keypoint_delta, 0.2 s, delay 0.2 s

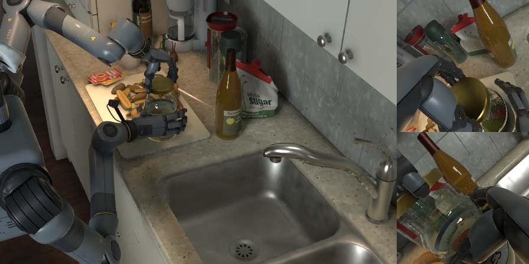R -102 1071 1540, 24 21 95, 97 0 -24, 96, tips 17 -24 117, 30 117 117, 6 118 119, -19 118 114. L -105 970 1541, 0 100 -1, -70 -1 -71, 76, tips 17 0 124, 28 -92 125, 6 -92 125, -14 -43 56. Camera 2075, 0 60 80, 100 -1 0

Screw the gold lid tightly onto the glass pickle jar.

R500500500t500504501i499494504m500490505r500493505 L500500500510500511490500490t501478500i499510501m500512499r500500500
